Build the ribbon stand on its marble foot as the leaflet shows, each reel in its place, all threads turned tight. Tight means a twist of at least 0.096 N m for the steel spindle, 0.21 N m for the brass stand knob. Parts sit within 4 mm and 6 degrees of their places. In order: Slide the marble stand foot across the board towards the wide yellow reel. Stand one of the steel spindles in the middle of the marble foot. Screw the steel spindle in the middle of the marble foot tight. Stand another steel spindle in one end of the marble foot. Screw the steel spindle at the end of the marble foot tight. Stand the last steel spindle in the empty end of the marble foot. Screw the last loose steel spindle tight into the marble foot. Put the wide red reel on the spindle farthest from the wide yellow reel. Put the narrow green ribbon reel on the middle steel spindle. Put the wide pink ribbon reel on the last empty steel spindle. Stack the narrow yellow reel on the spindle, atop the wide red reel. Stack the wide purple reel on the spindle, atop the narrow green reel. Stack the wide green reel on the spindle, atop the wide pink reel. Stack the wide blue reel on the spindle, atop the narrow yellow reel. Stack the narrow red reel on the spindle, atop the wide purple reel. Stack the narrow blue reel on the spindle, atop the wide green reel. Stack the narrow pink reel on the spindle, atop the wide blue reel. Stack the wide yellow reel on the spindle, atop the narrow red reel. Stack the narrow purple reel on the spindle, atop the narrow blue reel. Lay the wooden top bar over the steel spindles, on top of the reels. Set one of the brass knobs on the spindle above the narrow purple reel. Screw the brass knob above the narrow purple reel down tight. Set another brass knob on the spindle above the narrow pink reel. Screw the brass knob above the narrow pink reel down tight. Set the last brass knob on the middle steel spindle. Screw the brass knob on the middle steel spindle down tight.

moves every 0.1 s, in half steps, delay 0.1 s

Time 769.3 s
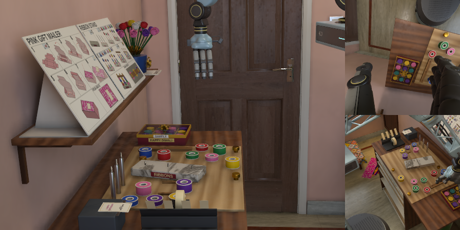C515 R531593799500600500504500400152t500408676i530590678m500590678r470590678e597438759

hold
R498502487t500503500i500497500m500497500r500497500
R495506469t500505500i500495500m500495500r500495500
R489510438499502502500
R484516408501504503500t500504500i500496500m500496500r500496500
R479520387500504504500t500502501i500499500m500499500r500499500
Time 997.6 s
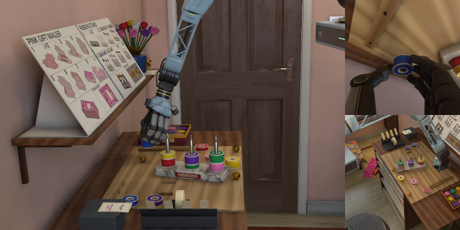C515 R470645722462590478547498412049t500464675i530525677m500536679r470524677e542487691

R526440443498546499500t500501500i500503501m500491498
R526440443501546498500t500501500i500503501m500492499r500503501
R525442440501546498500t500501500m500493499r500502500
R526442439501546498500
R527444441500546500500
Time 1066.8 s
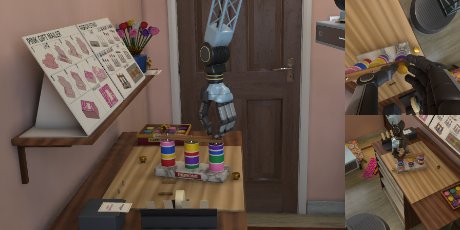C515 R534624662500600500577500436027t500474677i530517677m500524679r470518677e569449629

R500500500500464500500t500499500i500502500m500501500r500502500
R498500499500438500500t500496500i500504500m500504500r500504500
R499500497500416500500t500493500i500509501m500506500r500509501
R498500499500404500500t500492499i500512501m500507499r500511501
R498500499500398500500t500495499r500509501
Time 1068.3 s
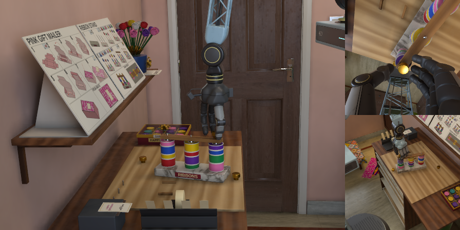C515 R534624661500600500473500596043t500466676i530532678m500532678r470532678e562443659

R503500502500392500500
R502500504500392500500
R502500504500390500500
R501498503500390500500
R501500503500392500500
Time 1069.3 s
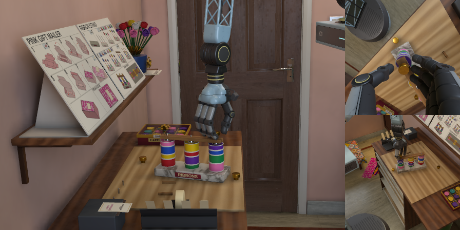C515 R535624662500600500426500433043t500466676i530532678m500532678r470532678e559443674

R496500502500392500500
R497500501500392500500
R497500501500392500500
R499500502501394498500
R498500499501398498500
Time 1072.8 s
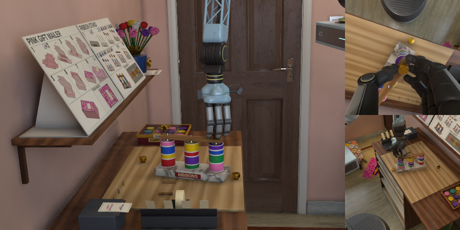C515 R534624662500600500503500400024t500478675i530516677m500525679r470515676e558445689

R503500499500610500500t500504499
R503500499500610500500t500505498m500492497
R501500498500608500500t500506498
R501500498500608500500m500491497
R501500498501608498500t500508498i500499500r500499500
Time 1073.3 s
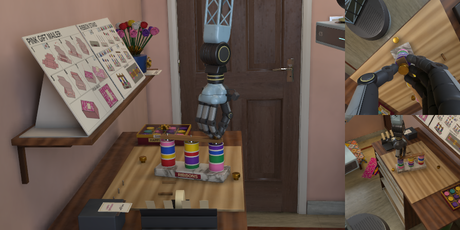C515 R535624662500600500417499444024t500478675i530518676m500525678r470516676e559443675

R501500498501610498500m500490497
R501500498500610500500
R499500497500608500500
R498500499500608500500t500506498m500491498
R498500499500608500500t500505498
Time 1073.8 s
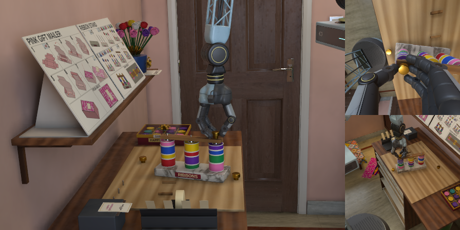C515 R534624661500600500409500541024t500479676i530517676m500526678r470515676e560442667

R498500499500608500500t500504498i500501500r500501500
R499500502500610500500m500491498
R499500502500610500500t500504499i500501501m500490498r500501501e503502479
R500500500500608500500t500505498
R500500500500608500500t500506498i500499500r500499500
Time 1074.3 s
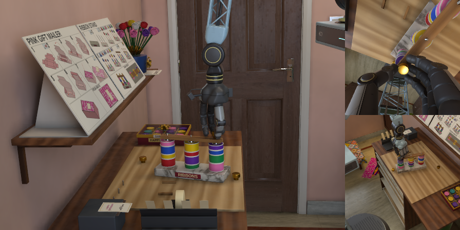C515 R534624661500600500487500599024t500477676i530518677m500525679r470517677e561443660

R500500500500610500500t500507498
R499500502500610500500
R499502502500608500500t500506498m500492497
R500502500498608499500t500505498r500501500
R499500502500608500500t500505499i500501501m500492498
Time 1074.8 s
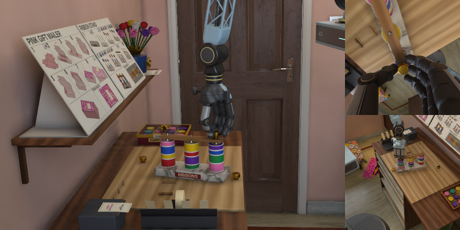C515 R533624662500600500577500564024t500477676i530517677m500525679r470516677e563444650

R501500503500608500500i500501500
R502500501500608500500m500491498
R501500503500606500500
R501502503500600500500
R502502501500584500500t500504499m500492498
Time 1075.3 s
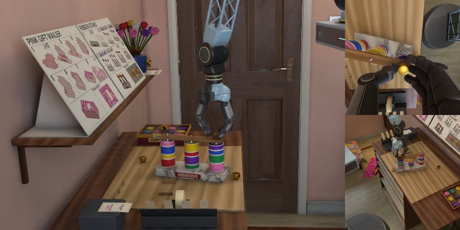C515 R533624662500600500595500470024t500477676i530518677m500525679r470517677e567447636

R502500501500564500500
R502500501500538500500
hold
hold
Rt500503499m500494498
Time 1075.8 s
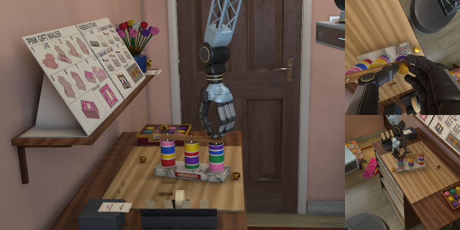C515 R534624663500600500576500435024t500477676i530518677m500525679r470517677e568450630

Rt500501499m500497499
R500498500500498500500t500499500m500501500
R500498500500494500500i500501500r500501500
R498500499500480500500t500499500i500502500m500501500r500502500
R498500499500462500500t500499500m500501500
R498500499500438500500t500498500i500503500m500502500r500503500
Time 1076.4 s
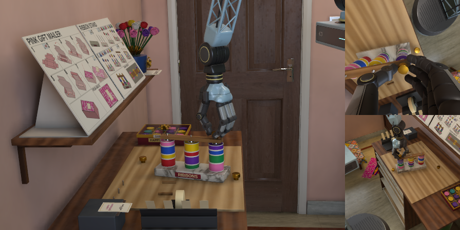C515 R534624662500600500583500444028t500476676i530519677m500527679r470518677e568449630

R500500500500414500500t500494500i500506501m500505500r500507501
R500500500500400500500t500491500i500510501m500507500r500511501
R499500497500396500500i500510501m500506499r500511501
R499500497500394500500m500502499e487486555
R499500497500392500500m500499499
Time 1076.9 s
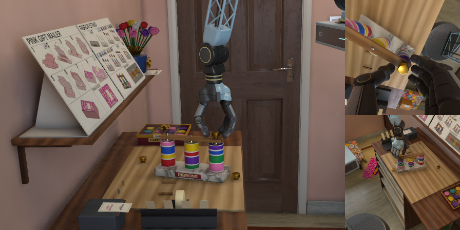C515 R533624662500600500597500523043t500467676i530529678m500534679r470529678e565446641

R501500498500392500500i500502500r500502500
R502500497500392500500
R502500497500392500500
R503500499500392500500
R502500501500394500500
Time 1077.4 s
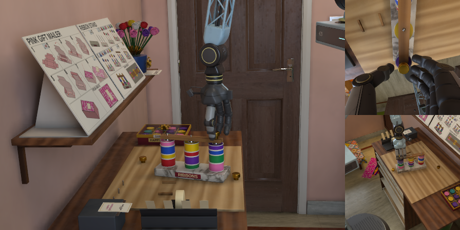C515 R534625661500600501532499595043t500466676i530532678m500532678r470532678e563444652

R503498499498394499500
R504500500498394499500
R503500502500394500500
R503500502500392500500
R503500502500392500500
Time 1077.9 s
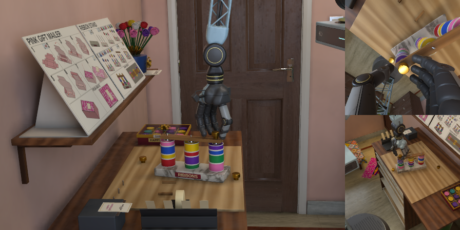C515 R534624661500600500438500578043t500466676i530532678m500532678r470532678e561443661

R502500504500394500500
R501500503500394500500
R501500503500392500500
R501500503500392500500
R500500504501394498500e494502543
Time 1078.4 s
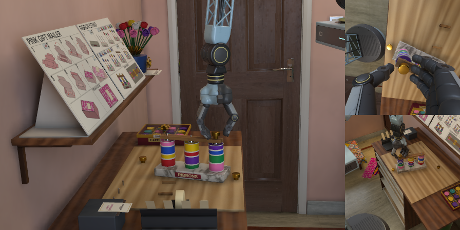C515 R535625662500600500401500490043t500466676i530532678m500532678r470532678e560443668

R498500503501394498500
R496500502500390500500
R499500502498390499500
R499500502498394499500
R498500503500394500500
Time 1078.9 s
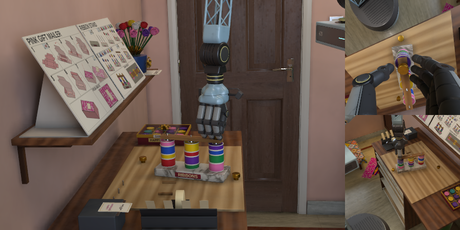C515 R534625662500600500455500411043t500466676i530532678m500532678r470532678e558443679

R497498501500394500500
R498498499500394500500
R497500501500396500500
R497502501500400500500
R497500498500404500500
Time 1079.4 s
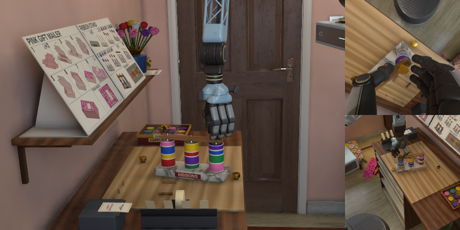C515 R534624662500600500549500413043t500466676i530532678m500532678r470532678e557447694

R498500496500408500500
R499500497500414500500
R501500498498428499500
R498500499498448499500
R500500500500472500500
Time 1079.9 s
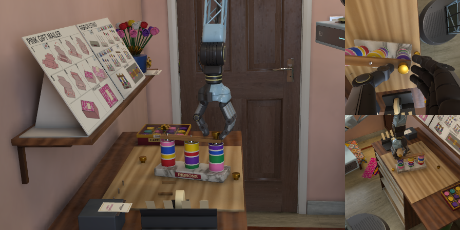C515 R533624662500600500596500470043t500466676i530532678m500532678r470532678e557451706

R500500500
hold
hold
Rt500504499i500498500m500498500r500498500
Rt500507499i500494500m500494500r500494500
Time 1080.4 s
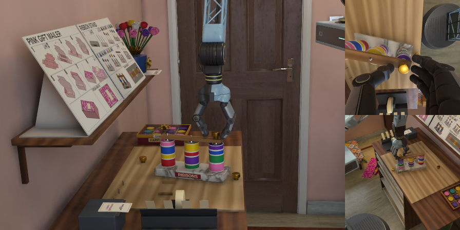C515 R533624662500600500598500478043t500466676i530532678m500532678r470532678e556452707

Rt500510500i500491500m500491500r500491500
Rt500505500i500490500m500489500r500489500
Rt500505500i500495500m500495500r500495500
Rt500501500i500499500m500499500r500500499
Rt500506498i500499499m500497498r500499499
Rt500511496i500496498m500494497r500496498
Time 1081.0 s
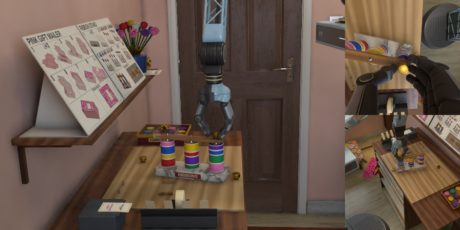C515 R533624661500600500597500478027t500475676i530522678m500526679r470522678e557452707

Rt500516494i500493497m500490497r500493498
Ri500494498r500494498
R502498501500506500500t500514495i500495499m500488497r500495499
R502498501500526500500t500512496m500487497
R502500501500550500500e501490482
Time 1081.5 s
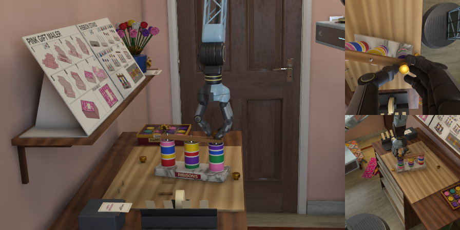C515 R533625662500600500597500474023t500480675i530515675m500526678r470515675e556452707

R503498502499572502500t500510497
R503498502499584502500t500509497i500501501m500488497r500501501
R504500500500592500500t500508497m500489497
R504500500500596500500t500507498i500502501m500490498r500502501e501484450
R504500500500600500500t500506498m500491498
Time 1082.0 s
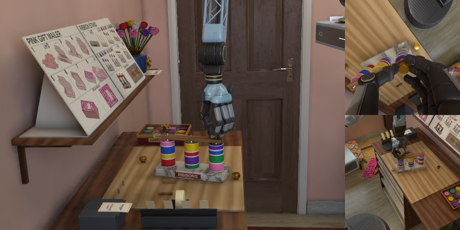C515 R533625662500600500556500417024t500479675i530515676m500526678r470515676e557448698

R504500500500606500500i500502501m500492498r500502501
R503500499501608498500t500505499
R504500498501608498500
R503500499500608500500t500504498i500501500r500501500
R504500498500606500500t500504498i500502500m500493498
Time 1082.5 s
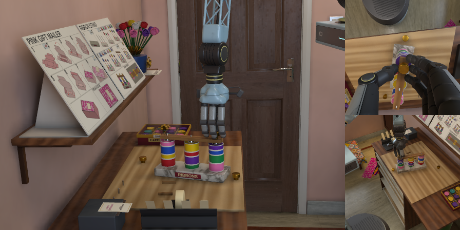C515 R534624662500600500463500407024t500478676i530517677m500526679r470517677e558444684

R504500498500606500500r500502500
R504500498500608500500t500504499m500492498r500501500
R502500497500608500500t500506498i500499500m500491498
R502500497500606500500t500507498r500499500
R501500498500606500500r500498500
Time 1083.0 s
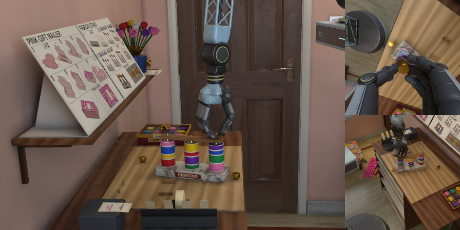C515 R535625662500600500402500481024t500478675i530518677m500526679r470518677e559443672

R499500497500606500500i500499500m500490498
R499500497500608500500
R499500497500608500500
R499502497500606500500t500506498m500492498
R497502498498606499500t500505499i500501500r500501500
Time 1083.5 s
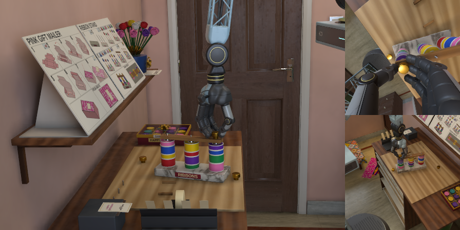C515 R534624661500600500431500572024t500478675i530517677m500526679r470516677e561442664

R497500498498606499500t500504499
R498502499500606500500
R498502499500608500500m500493498r500501500
R498502499500608500500e503506470
R497502501500606500500t500504499
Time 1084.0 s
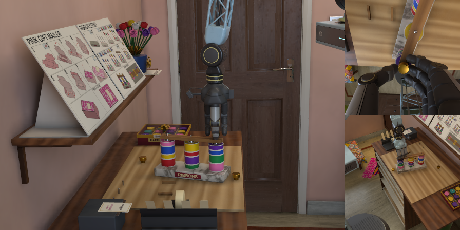C515 R534625661500600500523500597024t500478676i530518677m500526679r470517677e562443657

R497502501500606500500m500492498
R497502501500606500500
R498502503500606500500
R498502503498608499500e509512452
R498502503500608500500
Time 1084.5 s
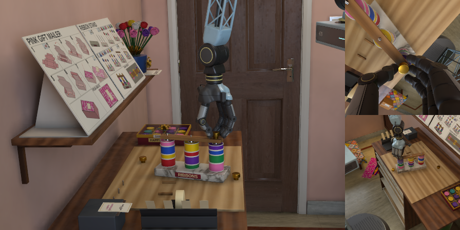C515 R533625661500600500594500535024t500478676i530518677m500526679r470518677e564445646

R500502504500604500500
R501502503500600500500
R501502503500590500500
R501502503501572498500
R501502503501548498500
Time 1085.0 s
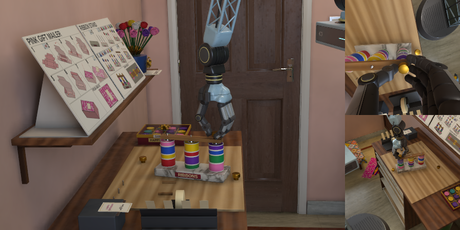C515 R533625662500600500585500448024t500478676i530518677m500526679r470518677e567449632

R502502501500522500500
hold
hold
hold
R500500500t500502499m500496499
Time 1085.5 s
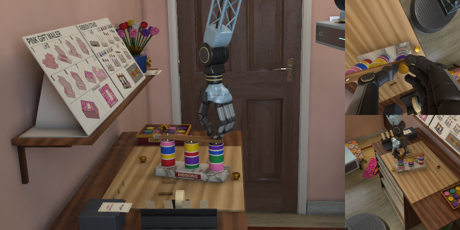C515 R533625662500600500576500435024t500478676i530518677m500526679r470518677e568450629

Rt500501500m500499500
R501500503500496500500t500499500i500501500m500501500
R500500500500492500500r500501500
R500500500500480500500t500499500i500502500m500501500r500502500
R500500500500462500500t500498500i500502500m500501500r500503500
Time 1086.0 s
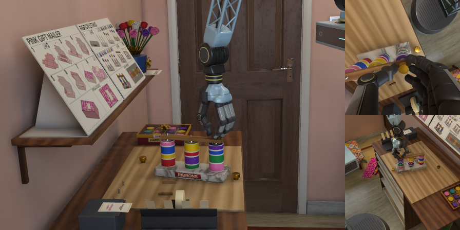C515 R533625662500600500579500438027t500477676i530518677m500527679r470518677e568450630

R500500500500436500500t500495500i500505500m500505500r500505500
R501500498500414500500t500491500i500509501m500508499r500509501
R498500499500402500500i500510501m500506499r500510501
R499500497500398500500m500501500
R501500498500394500500m500498500e487484555
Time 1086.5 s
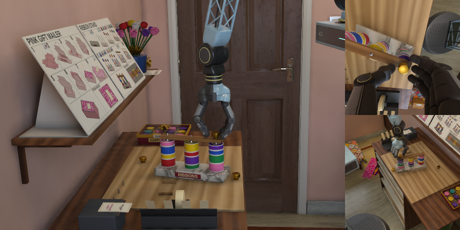C515 R533625662500600500600500503042t500469676i530528678m500534678r470528678e566447638

R501500498500390500500i500502500m500497500
R501500498500388500500
R504500498500388500500
R504500498500388500500
R503498499500390500500
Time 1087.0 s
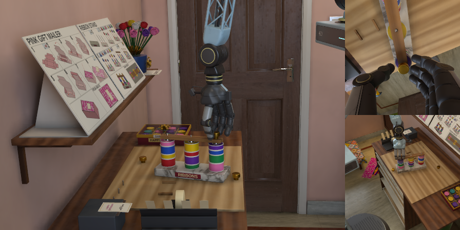C515 R534625661500600500549500587041t500467676i530531678m500532678r470530678e563444651

R504498500500390500500
R506500501500390500500
R507502504498388499500
R506500506498388499500
R502500508500390500500
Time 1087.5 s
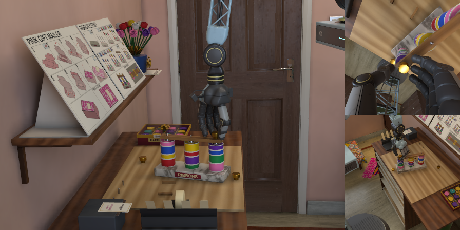C515 R535625661500600500450500587041t500467676i530531678m500531678r470530678e561443660

R500500507500390500500
R499500506500390500500
R498500508500388500500
R496500507500388500500e495502541
R493500505500390500500
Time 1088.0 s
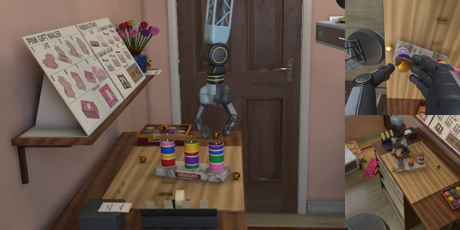C515 R535625663500600500400500501041t500467676i530531678m500531678r470530678e560443669

R491500504500390500500
R490500501501390498500
R492500498501388498500
R490500497500388500500
R490500494500390500500
